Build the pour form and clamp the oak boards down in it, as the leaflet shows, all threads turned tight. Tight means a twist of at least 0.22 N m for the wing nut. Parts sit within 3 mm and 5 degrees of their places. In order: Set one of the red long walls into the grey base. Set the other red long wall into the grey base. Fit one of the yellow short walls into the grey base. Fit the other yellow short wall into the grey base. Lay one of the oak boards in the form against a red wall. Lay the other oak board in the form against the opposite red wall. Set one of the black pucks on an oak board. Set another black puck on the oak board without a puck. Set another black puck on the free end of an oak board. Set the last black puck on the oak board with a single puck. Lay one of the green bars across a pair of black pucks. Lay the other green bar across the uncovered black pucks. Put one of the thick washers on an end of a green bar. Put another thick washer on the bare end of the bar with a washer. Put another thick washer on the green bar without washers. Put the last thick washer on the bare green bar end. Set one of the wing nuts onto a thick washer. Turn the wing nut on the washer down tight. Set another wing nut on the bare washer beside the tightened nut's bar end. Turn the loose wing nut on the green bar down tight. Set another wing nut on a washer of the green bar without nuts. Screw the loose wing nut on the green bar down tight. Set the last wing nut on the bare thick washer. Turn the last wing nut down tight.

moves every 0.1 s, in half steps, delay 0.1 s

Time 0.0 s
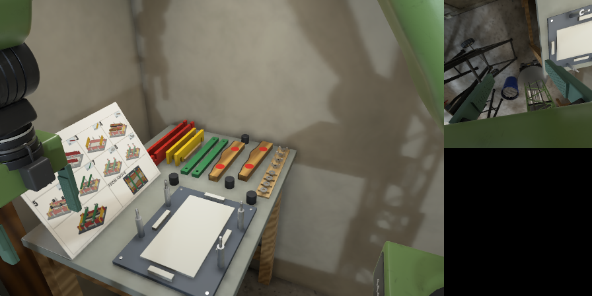C531 R431586333500600500540500592104e483421318

hold
B499500496
B498500484
B495500468
B493500453
B491500441
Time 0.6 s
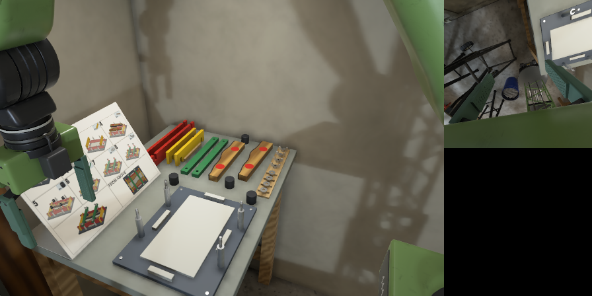C531 R437586346500600500547500588104e488421326

B490499433
B489498428
B489498428
B490498431
B491497439
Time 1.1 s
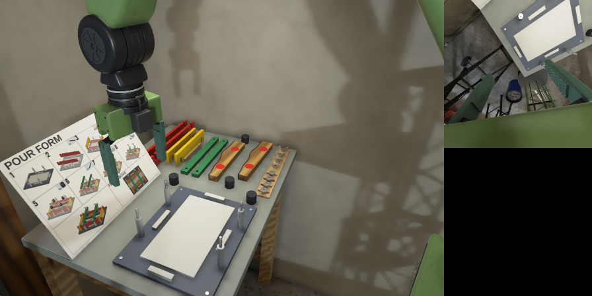C531 R466586384500600500570500572104e507421349

B493497450
B495498463
B497499479
hold
hold
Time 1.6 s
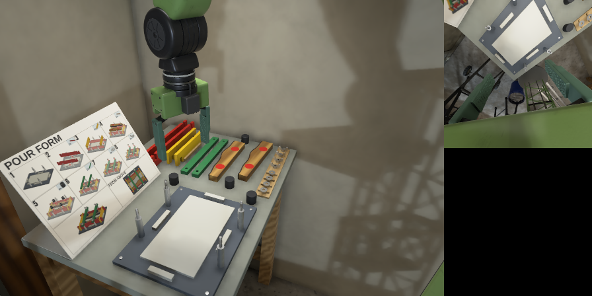C531 R478586395500600500576500565104e518421358

hold
hold
hold
R496506516500504500460
R490512535500508500460
R481522560500514500460
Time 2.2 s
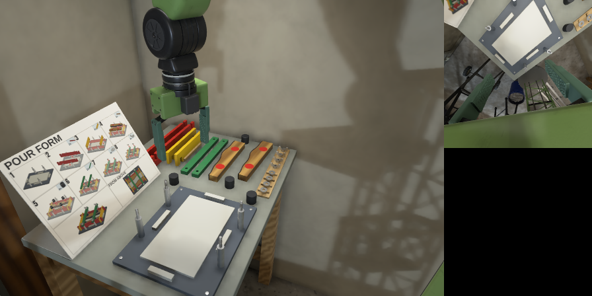C531 R477587397500600500577500563100e517423361

R475526580500520500460
R474532596500524500460
R471534603500526500467
R469534603500526500500
R469534601502526500500
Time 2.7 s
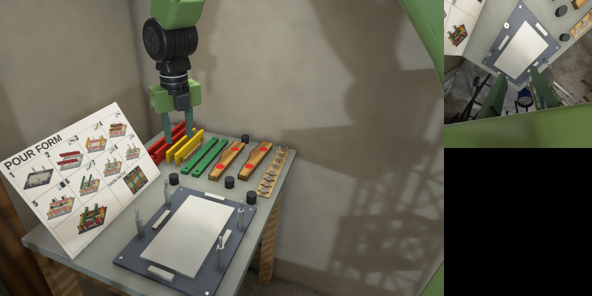C531 R471595420500600499588500547034e512435377

R471536603502526500500
R471536603502526500500
R471536603502524502500
R471534603502524502500
R469534603500526500500
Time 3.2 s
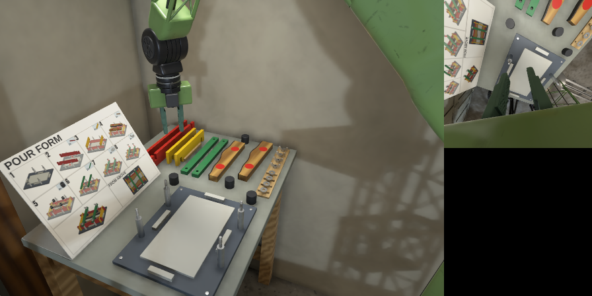C531 R463604447500600500597500525034e508451394

R469534603502526500500
R469536603502526500500
R471534601502526502500
R471536603502524502500
R471534603502524500500
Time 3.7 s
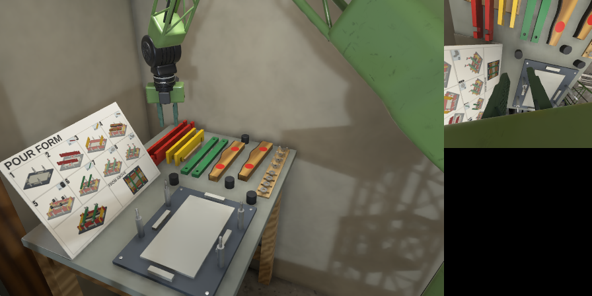C531 R454614478500600500600500499034e504472410

R469534603500526500500
R469536603500526500500
R471536603502526500500
R469534601502524500500
R467534599502524502500
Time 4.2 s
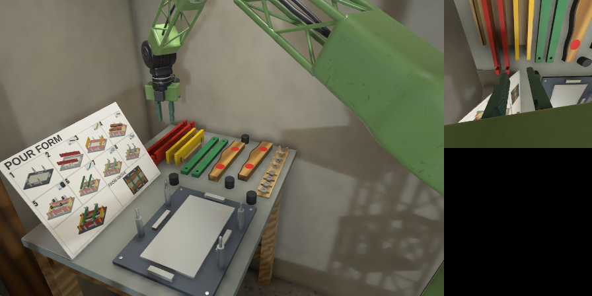C531 R447622502501600499597499477034e501499424

R469536599502524502500
R474542588502522500500
R478548574502518500500
R485550549502512500500
R491544525
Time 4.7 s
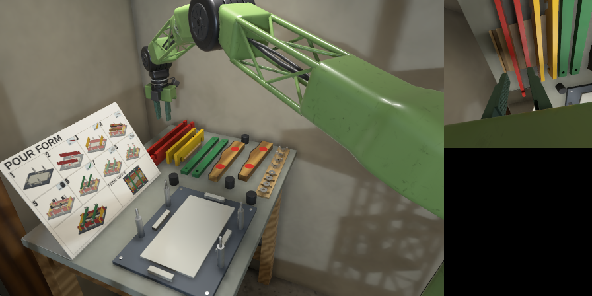C531 R440633525500600499591499459034e499532434

R495528508502502502500
hold
hold
hold
hold
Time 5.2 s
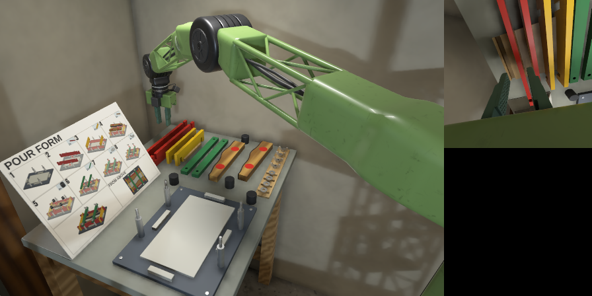C531 R440638527499600500591500458034e499536435

hold
hold
hold
R502516500500498498490
R502534500
R502554500500498500500
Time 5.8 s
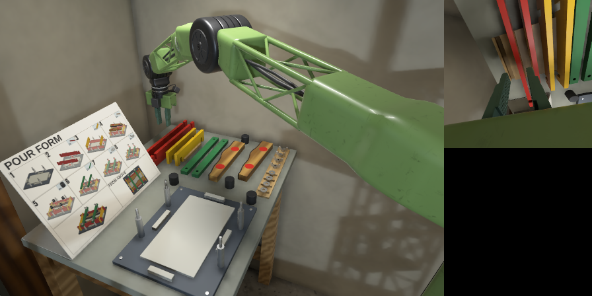C531 R440641527500600500591500459024e499539435

R504562500500498500500
R504560500500498500500
R502550500
R500540498
R500532500
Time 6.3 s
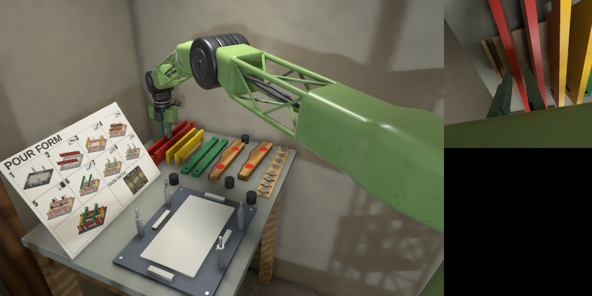C531 R441655527500600500591500460024e498549436

R500520500
hold
R500498500
R500500500500500500476
hold
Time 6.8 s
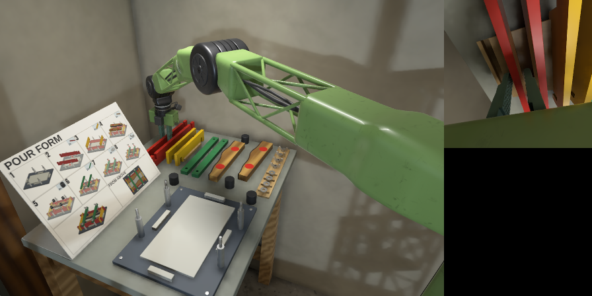C531 R441658527500600500591500460020e498551437

hold
hold
hold
hold
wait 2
R500484500
